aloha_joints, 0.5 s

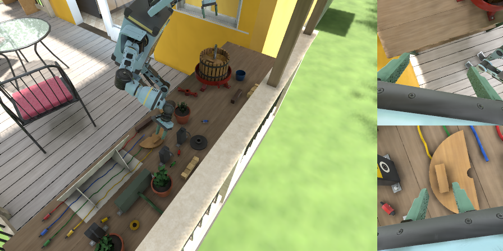R joints 104 83 -97 81 -113 82 125, 375 -700 66, -22 -41 -89, -87 49 -1, 46. L joints 126 89 -76 106 -71 88 -30, 442 458 319, 27 -32 -91, -77 -64 0, 110. Torso joints 378. Base. Camera 759 -1430 1168, -16 60 -78, 97 26 0
[2.197, 1.555, -1.328, 1.847, -1.240, 1.542, -0.531, 1.00, 1.810, 1.443, -1.692, 1.421, -1.976, 1.432, 2.175, 0.41, 0.378, 0.000, 0.000, 0.000]

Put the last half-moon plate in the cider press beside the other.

[2.197, 1.555, -1.328, 1.847, -1.240, 1.542, -0.531, 1.00, 1.744, 1.434, -1.715, 1.374, -1.968, 1.336, 2.174, 0.41, 0.378, 0.000, 0.000, 0.000]
